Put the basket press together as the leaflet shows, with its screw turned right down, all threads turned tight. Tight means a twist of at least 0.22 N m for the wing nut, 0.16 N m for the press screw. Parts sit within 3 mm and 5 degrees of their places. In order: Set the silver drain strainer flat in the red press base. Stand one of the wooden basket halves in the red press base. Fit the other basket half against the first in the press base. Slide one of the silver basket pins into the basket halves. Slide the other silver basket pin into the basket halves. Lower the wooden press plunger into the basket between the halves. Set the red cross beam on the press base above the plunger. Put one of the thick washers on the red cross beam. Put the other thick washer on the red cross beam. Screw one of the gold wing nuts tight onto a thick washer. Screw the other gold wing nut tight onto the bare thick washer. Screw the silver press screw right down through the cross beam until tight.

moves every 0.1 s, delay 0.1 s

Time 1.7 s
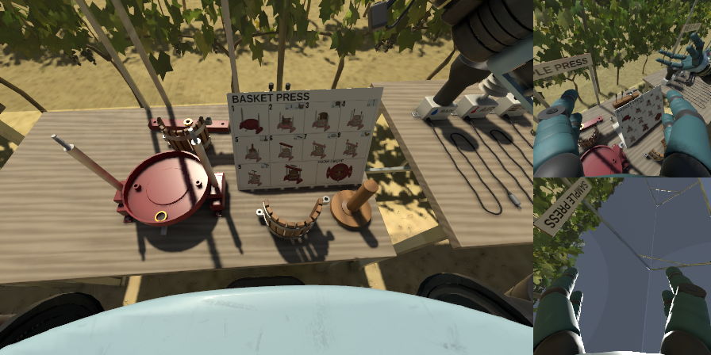C559 R526508343420462547474452417112t519434631i519566631m481566631r481434631e622560270 L456505316550538577584497447112t519566631i519434631m481434631r481566631e386547270

R509557504583506413500e503466493
R535561521574505413500e503467490
R563555534563505413500e503471488
R586543539551506415500e502474488
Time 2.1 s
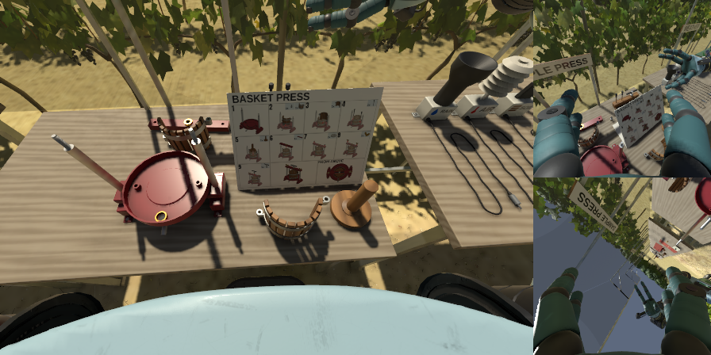C559 R523523341407506536475563426112t519434631i519566631m481566631r481434631e623548268 L456505316550538577584497447112t519566631i519434631m481434631r481566631e386547270

R605528539539508418500e502479488
R616513532528511423500e502481487
R619500521518513430500e501483488
R614490509510515438500e501486488
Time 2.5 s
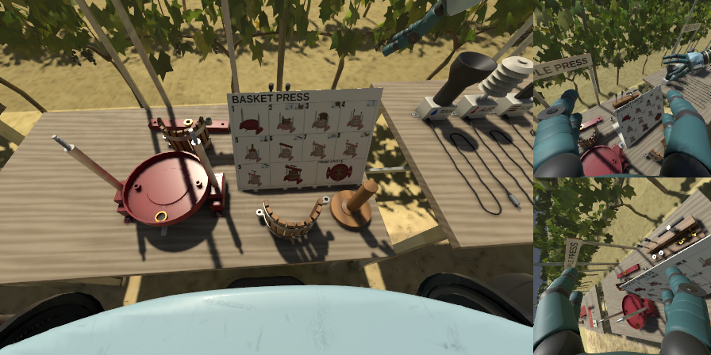C559 R559540356452559565562575477112t519434631i519566631m481566631r481434631e624541264 L456505316550538577584497447112t519566631i519434631m481434631r481566631e386548270

R604483499504515447500e501489490
R590480491500515457500e501491491
R573481487498514466500e501493492
R554484486498512475500
